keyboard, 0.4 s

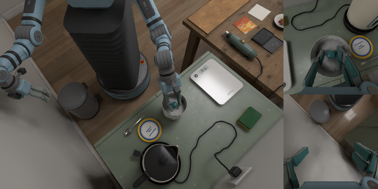R -565 745 296, 0 100 0, 100 0 -9, 120. L 82 772 255, 20 85 -48, -92 1 -39, 36. Camera 874, -8 93 37, 100 8 0

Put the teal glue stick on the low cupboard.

L> d1 f3 s1
